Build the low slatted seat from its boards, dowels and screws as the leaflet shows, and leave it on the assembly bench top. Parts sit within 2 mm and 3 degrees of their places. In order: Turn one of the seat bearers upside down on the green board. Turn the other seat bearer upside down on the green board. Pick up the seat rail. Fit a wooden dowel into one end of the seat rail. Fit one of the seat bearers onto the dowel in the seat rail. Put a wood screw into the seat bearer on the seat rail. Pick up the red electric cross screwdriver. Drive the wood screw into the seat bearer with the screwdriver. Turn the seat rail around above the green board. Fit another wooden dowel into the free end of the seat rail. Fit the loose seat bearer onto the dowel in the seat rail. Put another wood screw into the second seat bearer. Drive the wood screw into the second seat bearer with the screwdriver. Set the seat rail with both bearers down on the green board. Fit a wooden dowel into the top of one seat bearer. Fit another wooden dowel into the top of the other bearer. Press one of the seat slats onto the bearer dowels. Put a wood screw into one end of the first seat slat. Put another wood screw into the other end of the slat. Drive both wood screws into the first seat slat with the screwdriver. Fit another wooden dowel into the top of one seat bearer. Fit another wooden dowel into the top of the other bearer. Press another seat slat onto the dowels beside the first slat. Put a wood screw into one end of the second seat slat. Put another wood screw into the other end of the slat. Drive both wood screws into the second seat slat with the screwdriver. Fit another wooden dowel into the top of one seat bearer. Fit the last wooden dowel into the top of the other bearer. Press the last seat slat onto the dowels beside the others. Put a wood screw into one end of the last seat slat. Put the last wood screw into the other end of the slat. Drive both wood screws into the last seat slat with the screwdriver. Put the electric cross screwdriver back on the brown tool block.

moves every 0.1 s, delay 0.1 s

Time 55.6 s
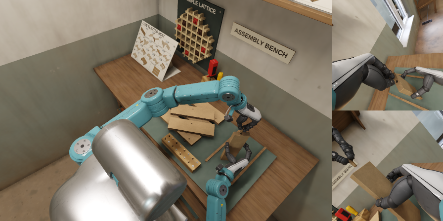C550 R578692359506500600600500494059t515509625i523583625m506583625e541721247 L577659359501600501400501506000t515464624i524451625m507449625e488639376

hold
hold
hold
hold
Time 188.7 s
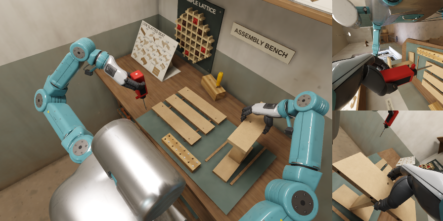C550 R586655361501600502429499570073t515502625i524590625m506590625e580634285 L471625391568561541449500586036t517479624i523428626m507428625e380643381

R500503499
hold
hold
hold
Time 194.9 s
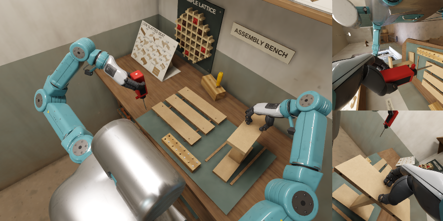C550 R587654360501600503429499570036t515522625i524572625m506572625e580633285 L471625391568561541449500586036t517479624i523428626m507428625e380643381

R501515500
R502516501t502500500
R502516501
R502518501t503500500m501500500
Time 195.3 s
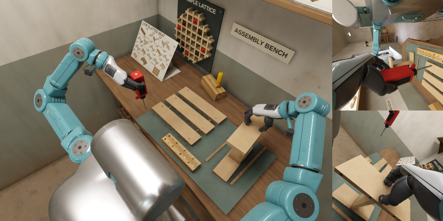C550 R586655360502600503429500570036t513521624i523572625m506572625e581634284 L470625391568561541449500586036t517479624i523428626m507428625e380643381

R502519500
R503521500i501501501
R503521501m500499500
Rt503508500i500497500m499496499
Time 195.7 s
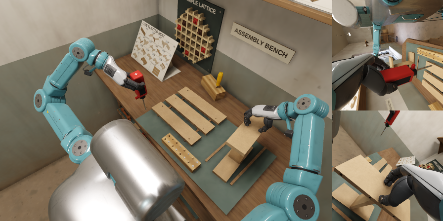C550 R586656360502600504429499570037t513520624i524571625m507572625e582636283 L470625391568561541449500586036t517479624i523428626m507428625e380643381

Rt503515498i499494499m499493498
Rt503516498i499493499
Rt503513498i500494499m500498499
Rt503510499i500497500m500502501
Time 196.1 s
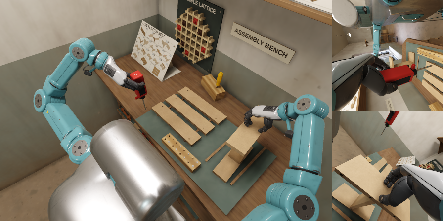C550 R586656359502600503429499570031t513522624i523570625m506566624e582636283 L470625391568561541449500586036t517479624i523428626m507428625e380643381

Rt503506500i501500500m500503501
R501518502t503504500i500501500m500504501
R501513502t503503500
R502507502t502502500i500502500
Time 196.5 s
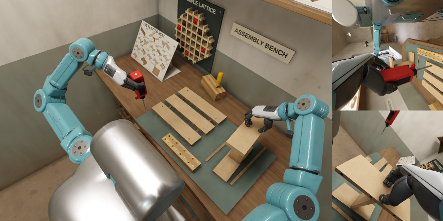C550 R587657359503600503429500570031t513522624i523568624m506569625e582636283 L470625391568561541449500586036t517479624i523428626m507428625e380643381

R501501502i501502501
R501494501t502501500m500501500
R500485501
R500478500t501498500i500502500m500502500
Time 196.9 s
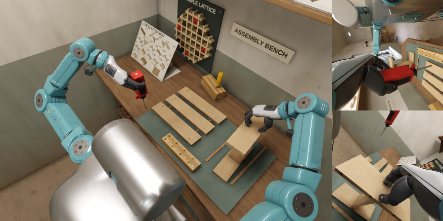C550 R587656360502600502429500570032t515523624i524571625m506570625e581635285 L471625391568561541449500586036t517479624i523428626m507428625e380643381

R499484500t500498501
hold
hold
hold
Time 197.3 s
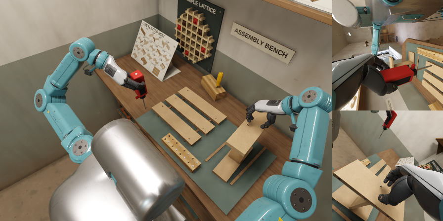C550 R587650360501600503429499570036t515522624i524572625m506572625e578631286 L470625391568561541449500586036t517479624i523428626m507428625e380643381

hold
R500494500t500504500i500498500m500498501
R500489499t500506500i500492500m500493501
R500491500t500506500i500495500m500496500
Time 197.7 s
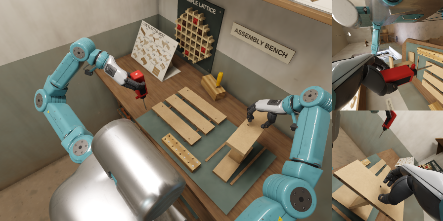C550 R587648360501600503429499570033t515523625i524571625m506571625e578630287 L471625391568561541449500586036t517479624i523428626m507428625e380643381

R500497500t500505500i500495500m500494500
Rt500503499i500499500m500498499
Rt501514495i499493498m500492497
Rt500501500i500499500m500499500
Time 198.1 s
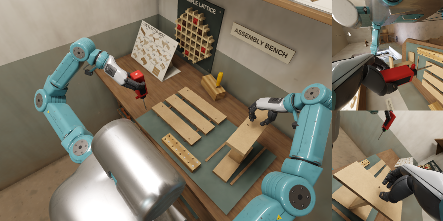C550 R587647360501600503429499570020t515530624i524565625m506565625e577628288 L471625391568561541449500586036t517479624i523428626m507428625e380643381

Rt500496501i500503501
Rt499484504i499514503m499494494
Rt499475503i498527503m499482477
Rt500465500i495530500m500483463
